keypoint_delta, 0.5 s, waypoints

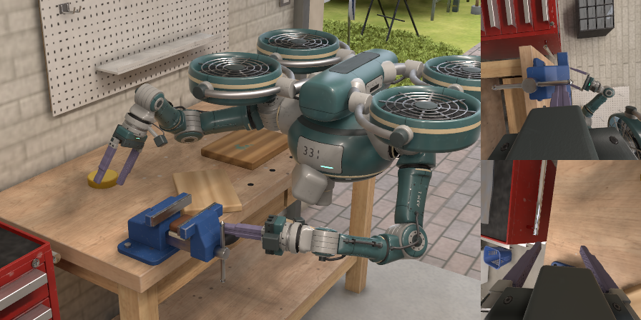R -325 751 1552, -45 87 -21, 46 43 78, 80. L -31 787 1369, -95 3 31, -3 -100 1, 0. Camera 891, 0 41 91, 100 0 0

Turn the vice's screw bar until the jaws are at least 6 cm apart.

R500500499 L490503481494494481494503480
